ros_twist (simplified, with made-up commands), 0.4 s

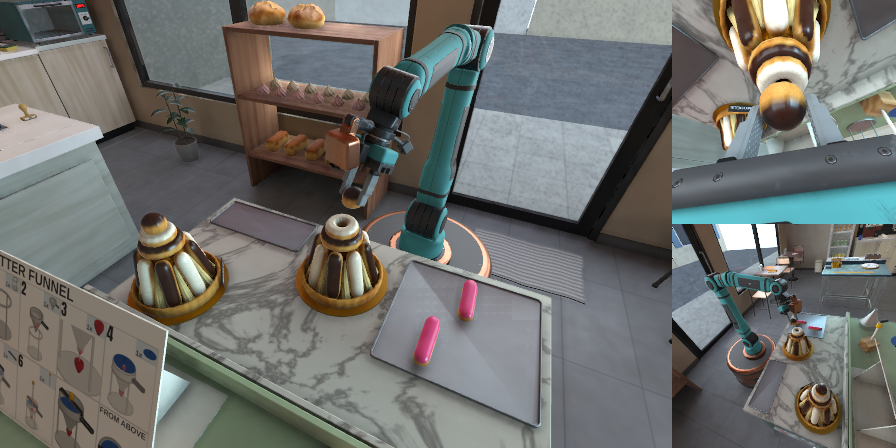R 584 -90 1032, 40 -19 -90, 43 90 0, 48. Camera 1161 155 1444, -70 -35 -62, -44 90 0

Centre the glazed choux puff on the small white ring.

twist: {linear: {x: 0.026, y: -0.012, z: -0.073}, angular: {x: 0.00, y: 0.00, z: 0.00}}
gripper: {position: 0.047}
